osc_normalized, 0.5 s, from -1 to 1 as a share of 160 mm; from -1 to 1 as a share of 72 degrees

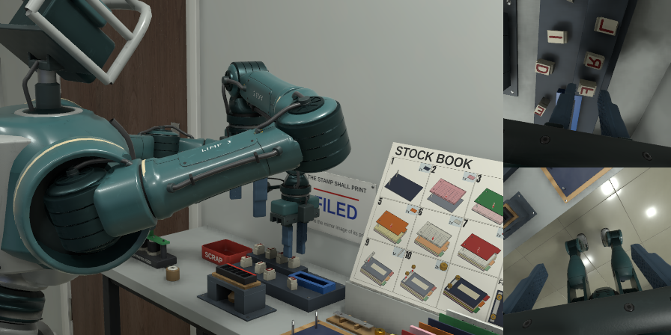R 352 -5 304, 0 0 -100, 0 -100 0, 110. L 580 305 87, 0 0 -100, 94 35 -1, 30. Base. Camera -81 -1192 651, 34 91 -22, 94 -35 1

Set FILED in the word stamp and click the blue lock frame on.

[0.000, 0.000, 0.000, 0.000, 0.000, 0.000, -1.00, 0.002, -0.003, -0.062, 0.000, 0.000, 0.007, 0.46, 0.000, 0.000, 0.000]
